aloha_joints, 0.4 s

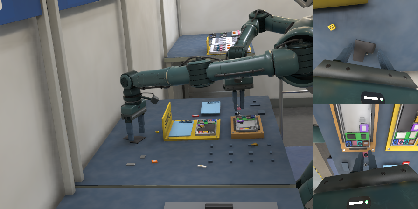R joints 100 22 -109 117 92 -72 -29, 346 -39 66, 1 0 -100, 84 54 1, 14. L joints 83 17 -95 28 -87 81 13, 645 263 28, 0 0 -100, -4 100 0, 73. Torso joints 342. Base. Camera -207 1544 592, 49 -83 -29, -87 -48 -9
[1.454, 0.296, -1.651, 0.486, -1.518, 1.421, 0.232, 0.66, 1.748, 0.384, -1.895, 2.042, 1.598, -1.265, -0.510, 0.13, 0.342, 0.000, 0.000, 0.000]

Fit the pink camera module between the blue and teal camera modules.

[1.454, 0.296, -1.651, 0.487, -1.519, 1.420, 0.233, 0.66, 1.719, 0.330, -1.909, 2.134, 1.534, -1.248, -0.138, 0.09, 0.342, 0.000, 0.000, 0.000]
